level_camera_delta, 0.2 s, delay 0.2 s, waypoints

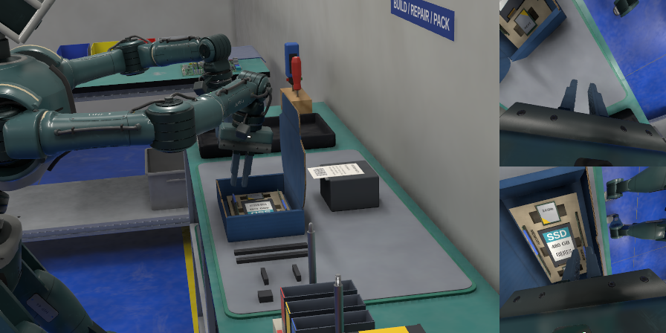R -57 587 1707, -19 98 -1, -97 -19 -12, 13. L -93 547 1950, 4 100 -1, -74 4 67, 22. Base. Camera 684, -2 31 95, 100 6 0

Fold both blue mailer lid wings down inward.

R517451443509501498500 L537483485498534490500 B500500500
